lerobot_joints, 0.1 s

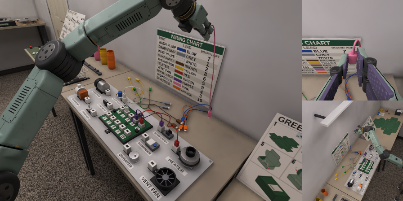R joints -30 124 75 58 98 70 -34, 968 -52 1298, 84 -2 -54, -2 -100 0, 15. Torso joints 620. Base. Camera 365 -413 1450, 57 60 -57, 74 -67 3
{"j1.pos": -30.3, "j2.pos": 123.9, "j3.pos": 75.5, "j4.pos": 57.7, "j5.pos": 98.2, "j6.pos": 70.1, "j7.pos": -34.1, "grip.pos": 13, "t1.pos": 620.2, "forward.pos": 0.0, "left.pos": 0.0, "turn_left.pos": 0.0}

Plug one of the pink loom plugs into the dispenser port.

{"j1.pos": -30.3, "j2.pos": 123.9, "j3.pos": 75.5, "j4.pos": 57.6, "j5.pos": 98.3, "j6.pos": 70.1, "j7.pos": -34.1, "grip.pos": 0, "t1.pos": 620.2, "forward.pos": -7.2, "left.pos": -36.0, "turn_left.pos": 0.0}
